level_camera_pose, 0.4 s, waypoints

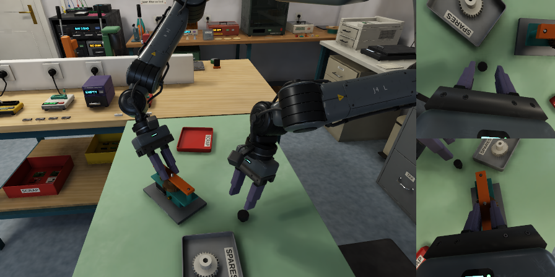R -110 452 528, 44 77 -47, -73 0 -68, 23. L 79 457 443, -24 96 -13, -56 -3 83, 46. Base. Camera 1401, -1 54 84, 100 1 0
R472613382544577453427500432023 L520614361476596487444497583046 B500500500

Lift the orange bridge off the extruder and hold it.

R473613382544577453427500432000 L518609361454586478453497588046
